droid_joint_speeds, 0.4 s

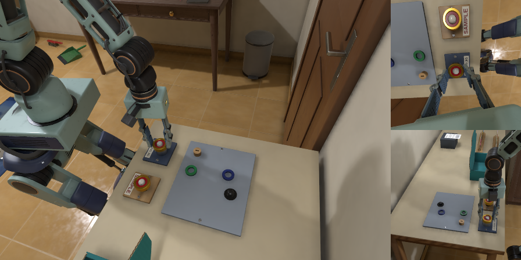R joints -3 14 -15 131 6 35 74, 374 -65 55, 0 0 -100, -100 2 0, 44. Torso joints 293. Camera 563 -501 600, -11 66 -74, 99 9 -7

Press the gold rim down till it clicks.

[-0.01, -0.03, -0.01, -0.01, -0.01, 0.03, 0.01, 0.72, 0.000]
